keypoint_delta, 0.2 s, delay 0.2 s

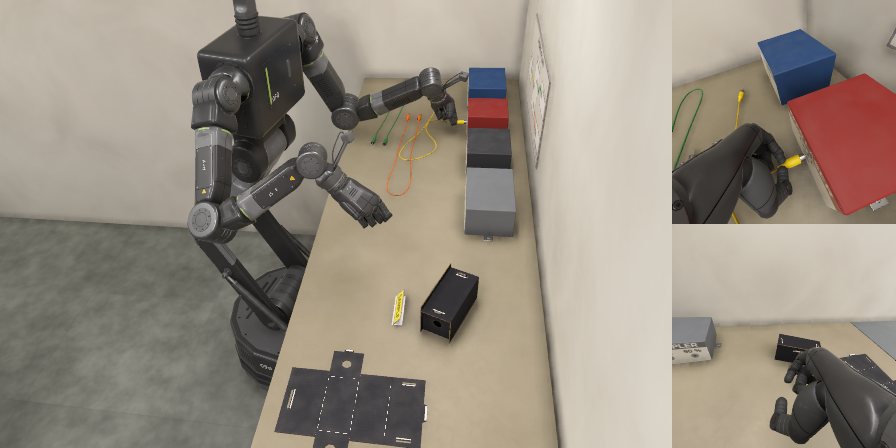R 32 937 1185, 30 91 30, 71 0 -70, 12, tips 17 28 106, 18 66 107, 6 44 74, -10 40 66, -22 39 60. L 335 1091 1856, 35 90 -25, -16 -21 -97, 0, tips 16 -39 105, 19 -54 109, 7 -44 67, -10 -40 59, -21 -40 53. Base. Camera 1112, -4 63 78, 100 7 0

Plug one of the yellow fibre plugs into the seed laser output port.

R502501500499500499499500499t500500500i500500500m500500500r500500500l501500500 L511497498502498498502498498t506478484i506525479m500499496r499498498l500499498 B500500500
